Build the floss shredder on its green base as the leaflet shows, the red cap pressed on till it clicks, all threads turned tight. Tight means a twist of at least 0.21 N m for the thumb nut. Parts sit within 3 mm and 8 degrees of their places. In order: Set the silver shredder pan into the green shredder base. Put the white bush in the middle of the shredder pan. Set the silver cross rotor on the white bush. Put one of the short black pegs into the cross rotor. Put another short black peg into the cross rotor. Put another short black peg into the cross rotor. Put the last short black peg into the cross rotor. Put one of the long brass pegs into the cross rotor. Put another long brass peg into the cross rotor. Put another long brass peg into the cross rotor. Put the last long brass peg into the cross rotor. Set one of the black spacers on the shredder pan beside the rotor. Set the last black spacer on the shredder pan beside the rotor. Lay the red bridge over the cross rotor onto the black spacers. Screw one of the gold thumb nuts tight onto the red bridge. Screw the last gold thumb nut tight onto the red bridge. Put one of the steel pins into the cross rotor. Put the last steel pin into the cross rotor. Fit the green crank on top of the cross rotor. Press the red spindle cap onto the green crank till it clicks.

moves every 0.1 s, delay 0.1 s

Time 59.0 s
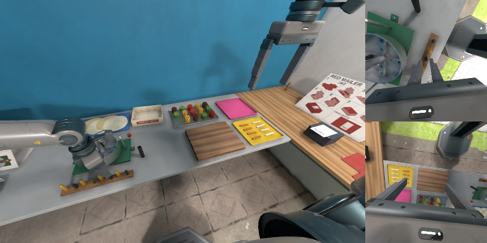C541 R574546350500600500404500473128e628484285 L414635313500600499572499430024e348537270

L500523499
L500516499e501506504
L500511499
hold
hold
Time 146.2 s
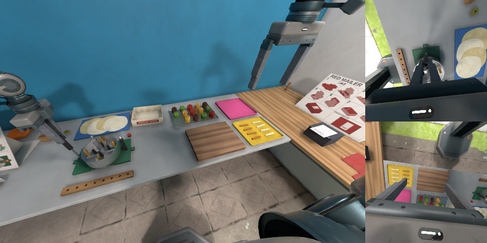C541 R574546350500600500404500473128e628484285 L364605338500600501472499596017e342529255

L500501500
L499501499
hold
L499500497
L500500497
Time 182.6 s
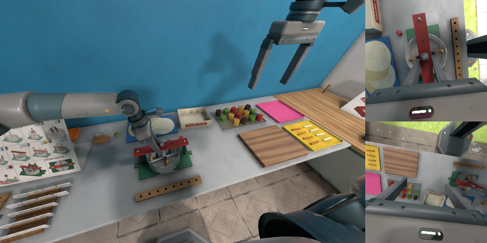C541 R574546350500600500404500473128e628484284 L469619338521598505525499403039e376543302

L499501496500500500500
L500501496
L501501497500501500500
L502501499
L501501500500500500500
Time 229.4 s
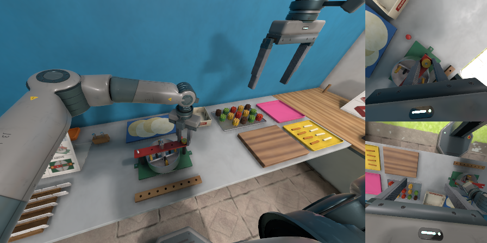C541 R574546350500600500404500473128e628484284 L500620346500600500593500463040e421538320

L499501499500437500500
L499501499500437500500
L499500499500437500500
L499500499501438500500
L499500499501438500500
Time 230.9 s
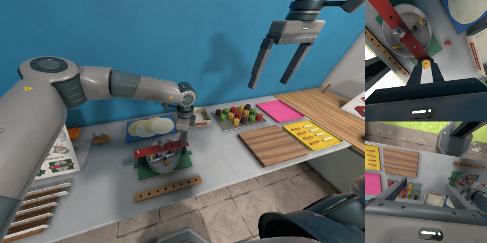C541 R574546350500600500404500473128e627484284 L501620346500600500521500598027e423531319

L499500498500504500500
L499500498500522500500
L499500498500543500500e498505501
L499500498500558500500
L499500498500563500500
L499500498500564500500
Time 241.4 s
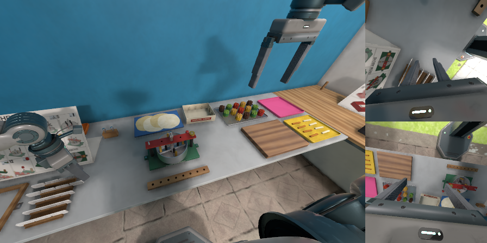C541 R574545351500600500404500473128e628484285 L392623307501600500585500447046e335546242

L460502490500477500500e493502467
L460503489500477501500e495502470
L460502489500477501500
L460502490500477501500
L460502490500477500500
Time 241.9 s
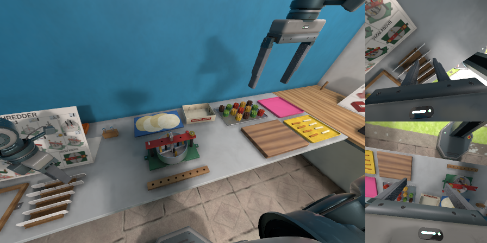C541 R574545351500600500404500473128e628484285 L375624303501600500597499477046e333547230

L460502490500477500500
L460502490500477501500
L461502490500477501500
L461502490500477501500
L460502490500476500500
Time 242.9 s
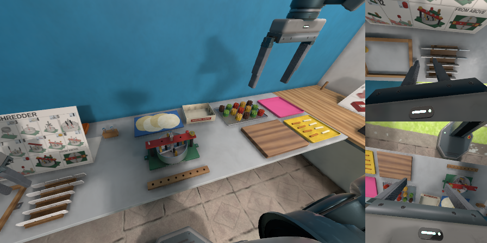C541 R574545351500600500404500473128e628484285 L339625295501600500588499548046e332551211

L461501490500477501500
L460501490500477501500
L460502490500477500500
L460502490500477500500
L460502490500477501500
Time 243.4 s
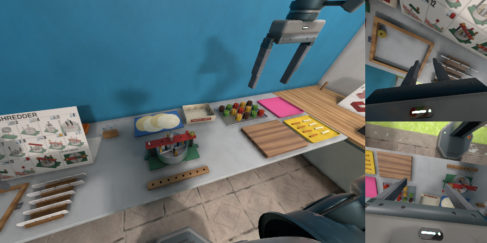C541 R574545351500600500404500473128e628484285 L319626291501600500561499579046e332552207

L461502489500477501500
L461501489500476501500
L461501490500476501500
L461501491500477501500
L461502491500477501500
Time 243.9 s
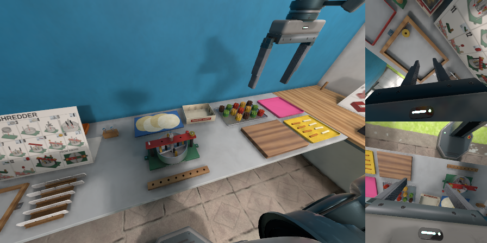C541 R574545351500600500404500473128e628484285 L302627287501600500532499595046e332552208

L461502490500477501500
L461501489500477501500
L461501489500477501500e500496519
L462501490500478501500
L466501492500480501500
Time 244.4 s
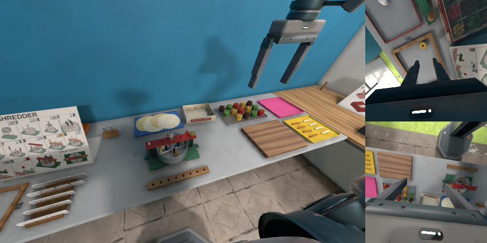C541 R574545351500600500404500473128e628484285 L284628283501600500496500600046e332552213

L473501493500484501500
L483501495500489501500
L490500497499494501500
hold
hold
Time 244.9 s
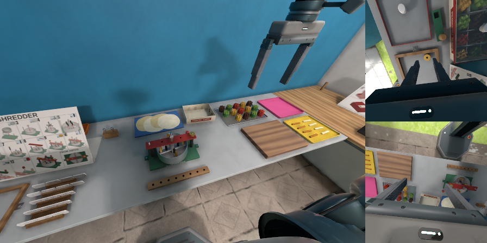C541 R574546351500600500404500473128e628484285 L273629280501600500473500596046e332552220

hold
hold
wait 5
L503499499
hold
hold
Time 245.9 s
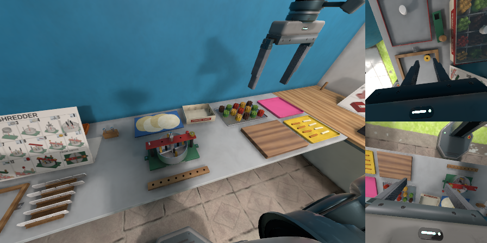C541 R574546351500600500404500473128e628484285 L272628280500600500473500596046e332552220

hold
L502506500
L503512501
L505522502
L505529503501500500500
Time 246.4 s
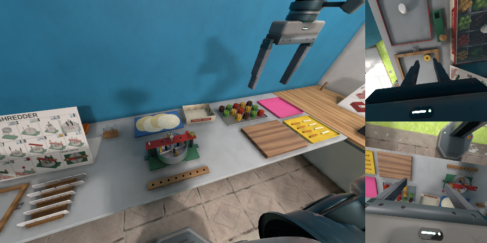C541 R574546351500600500404500473128e628484285 L273630281500600500473500596046e332553220

L504534502
L503533501
L502527500
L501520500
L501513499
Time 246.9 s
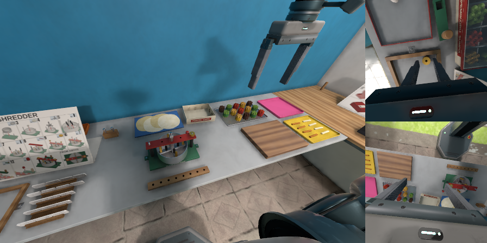C541 R574546351500600500404500473128e628484285 L274644281500600500473500596046e332557222

L501508499
hold
hold
hold
L501500500500500500460
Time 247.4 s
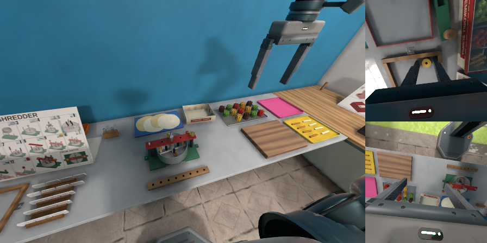C541 R574546351500600500404500473128e628484285 L274647281500600500473500596046e332558223

L501500500500500500460
L501500499500500500471
L501500499
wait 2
L501493499
L501483499
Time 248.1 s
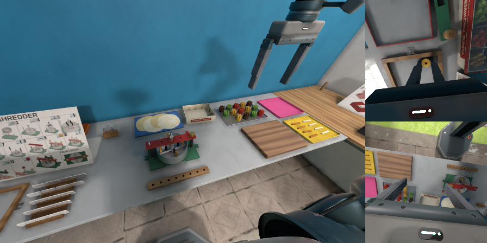C541 R574546351500600500404500473128e628484285 L274647281500600500473500596029e332558223

L501468500
L502457500
L504453500
L509457502500501500500
L521469505500503500500
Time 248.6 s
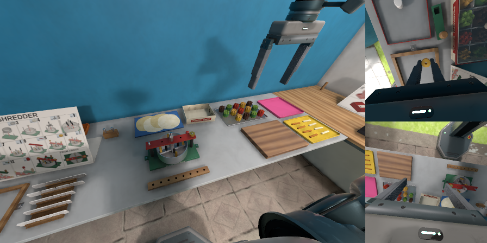C541 R574546351500600500404500473128e628484285 L275632282500600501473499596029e332554220

L534482509500504500500
L548490514500506500500
L557493516500507499500
Re499500501 L563495518500508499500e501496490
L564495519500508499500
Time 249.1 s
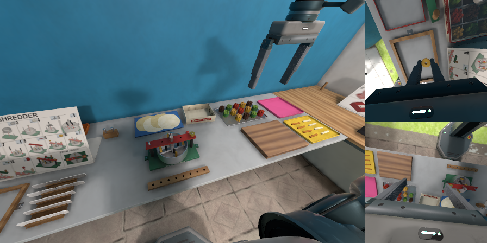C541 R574546351500600500404500473128e628484285 L293624287499600500481500598029e332552212

L565495519500508499500
L565495519500508499500
L565495519500508499500
L565495519500508499500
L565496519500508499500
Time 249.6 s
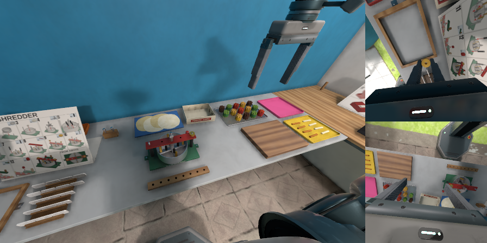C541 R574546351500600500404500473128e628484285 L321621296499600500493500600029e332551210

L565496519500508499500e500493521
L564496519500508499500e500492525
L564495519500508499500e501490530
L564495519500508499500
L564495519500508499500
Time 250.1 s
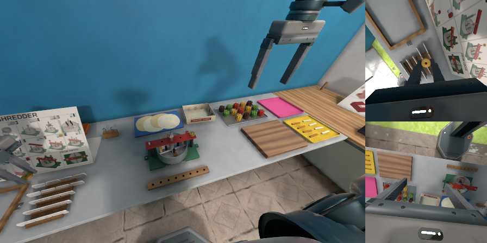C541 R574546351500600500404500473128e628484285 L350619304499600500506500600029e332548220

L564495518500508499500
L564496518500508499500
L564495519500508499500e510488549
L564495519500508499500e512486550
L563495519500508499500
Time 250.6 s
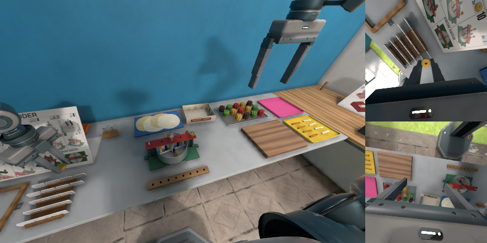C541 R574545351500600500404500473128e628484285 L382616314500600500519500598029e336543243

L563495518500508499500
L563496518500508500500
L563496518500508500500
L564495518500508500500e530490557
L564495519501508499500e534487555
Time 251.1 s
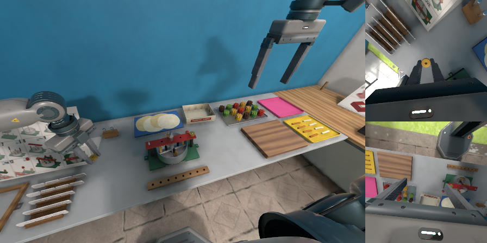C541 R574546351500600500404500473128e628484285 L407614321499600500530500595029e343540263

L563495519501508499500
L563495518500508499500
L563495518500508499500
L561496518500508500500
L555496516501507500500
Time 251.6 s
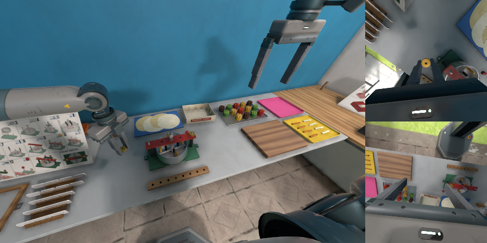C541 R574546350500600500404500473128e628484284 L436612330500600500542500591029e360535287

L545497513501506499500
L531498508
L518499504500502499500
L508499501
hold
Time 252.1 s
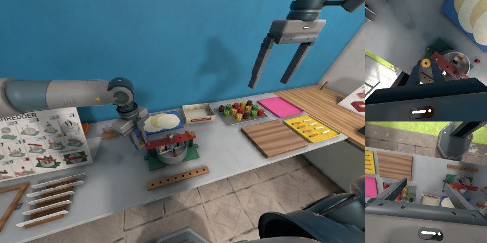C541 R574546350500600500404500473128e628484284 L452611335500600500548500588029e375535300

hold
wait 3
L498501499
hold
L498502498
hold
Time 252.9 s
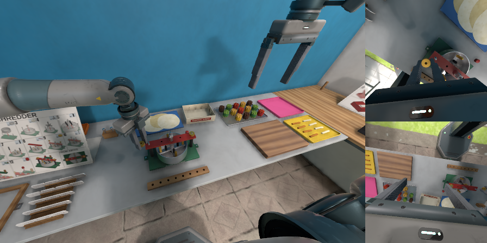C541 R574546350500600500404500473128e628484284 L452611335500600500548500588029e375535300

L499501498
hold
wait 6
L503500505
L507500511e511496507
L512500518
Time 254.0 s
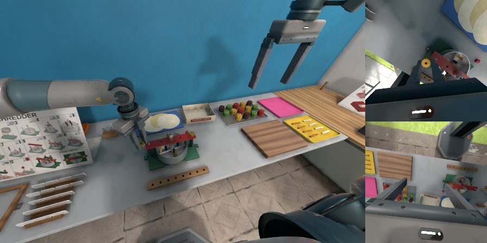C541 R574546350500600500404500473128e628484285 L453611336500600500548500588029e377535301

L513501521501501500500
L510504516
L505508508501500500500
L501511502
L499512500
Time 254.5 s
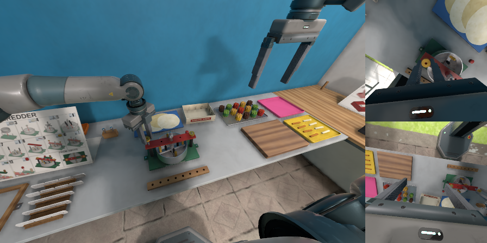C541 R574545350500600500404500473128e628484284 L457612343500600500549500587029e382535305

L499511499
L500509499
L500506499
hold
hold
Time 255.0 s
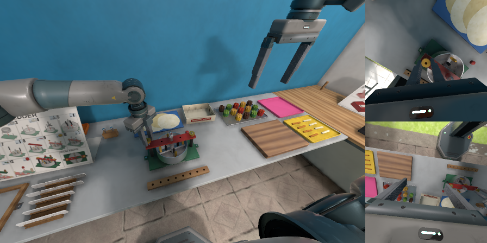C541 R574545350500600500404500473128e628484285 L457615343500600501549500587029e382537306

L500504499
L500501499
L499501500
L498501501
L500501501
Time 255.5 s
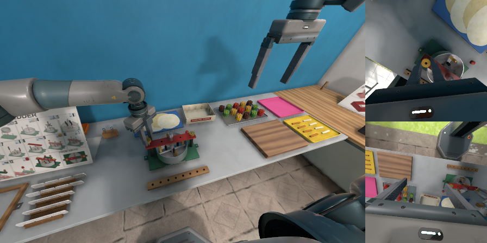C541 R574545351500600500404500473128e628484284 L457615343500600500549500587029e382537305

L502501499
L503501497
L502501495
L499501495
L497501496
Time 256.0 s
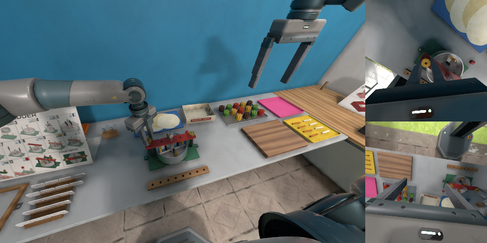C541 R574545350500600500404500473128e628484284 L458615343500600500549500587029e382537306

L495501498
L496501500
L498501502
L499501502
L500501501
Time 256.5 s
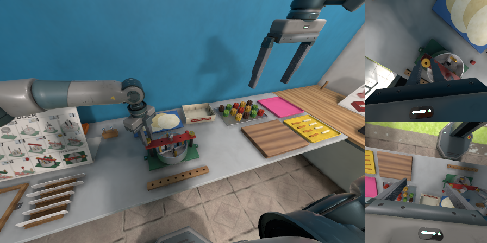C541 R574545350500600500404500473128e628484285 L457615343500600500549500587029e382537305

L502501500
L502501498
L501501496
L499501496
L497501497
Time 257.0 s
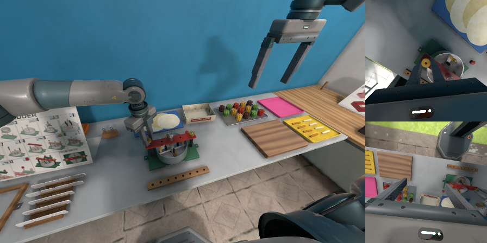C541 R574545350500600500404500473128e628484284 L458615343500600500549500587029e382537305

L497501499
L498501500
L499503500
L499505500
hold
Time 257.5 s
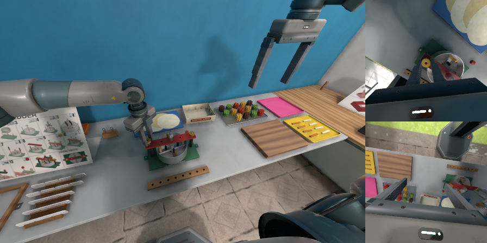C541 R574545350500600500404500473128e628484285 L457615343500600500549500587029e381537305

hold
L499501500
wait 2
L499503500
L499506500
L499508499
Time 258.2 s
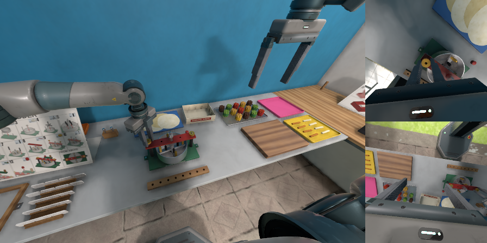C541 R574545350500600500404500473128e628484285 L457616343500600500549500587029e382538306

L499506499500504500500
L499504500501522500500
L499502500500542500500
L499502500500556500500
L499502500501561500500e501503501
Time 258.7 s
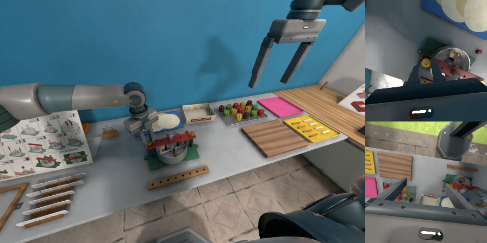C541 R574545351500600500404500473128e628484285 L457618343500600500580500560029e382540306

L499502500501562500500
L499502501501562500500
L500502501501562500500
L500502501501563500500
L500502501501563500500
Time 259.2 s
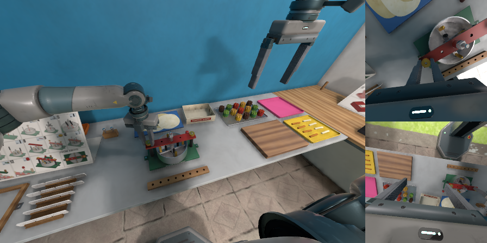C541 R574546351500600500404500473128e628484285 L457618343500600500598500478029e381542306

L501502501501563500500e501503501
L501502501501562500500
L501502500501562500500
L502502500501562500500
L502502500500563500500
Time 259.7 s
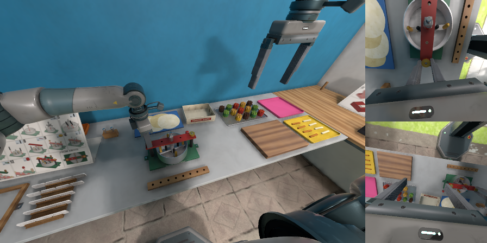C541 R574546351500600500404500473128e628484285 L457619343500600500537500407029e381544306

L502501500500563500500e501502501
L502501499500563500500
L502501499500563500500
L502501499500563500500
L502501498500563500500e500501500
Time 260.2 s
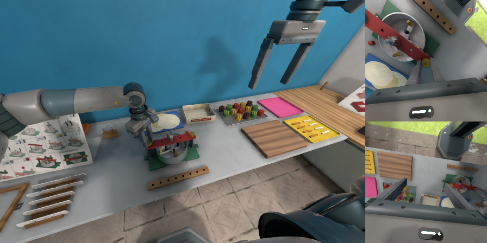C541 R574546350500600500404500473128e628484284 L457619343500600500437500423029e381546306

L502501498500562500500
L502501498500562500500
L501501497500563500500
L501501497500563500500
L501501497500563500500e501502501
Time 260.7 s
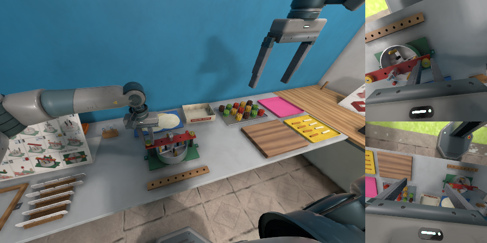C541 R574545350500600500404500473128e628484284 L457618343500600501400500508029e381546306

L500501497500563500500
L500501497500559500500
L500501497500541500500
hold
L499501498500507500500
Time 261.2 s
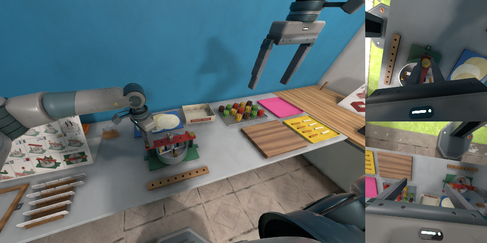C541 R574546350500600500404500473128e628484284 L457619343500600500431500572029e381548306

hold
hold
L499501498500500501511
hold
hold
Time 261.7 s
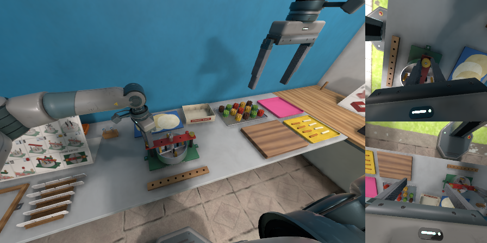C541 R574546350500600500404500473128e628484284 L457619343500600500433500574040e381548306

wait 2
L499502499
L499503499500496499500
L499503499500478499500
L499502499500458500500e500498500
L499501499500444500500
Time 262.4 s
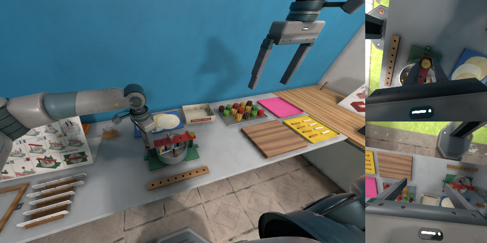C541 R574546350500600500404500473128e628484284 L457620343500600500427500568040e381549306

L500500499500439500500
L500500498500437500500
L499500498500437500500e501494500
L499501498501437500500
L499501499501438500500
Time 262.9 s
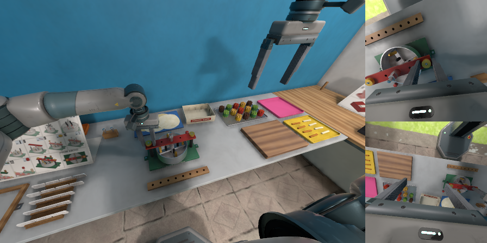C541 R574546350500600500404500473128e628484284 L457619343500600500404500473040e381546306

L500500499500438499500
L499500499500437499500
L499501499500437499500
L499501499500437500500
L500501499500438500500e500496500
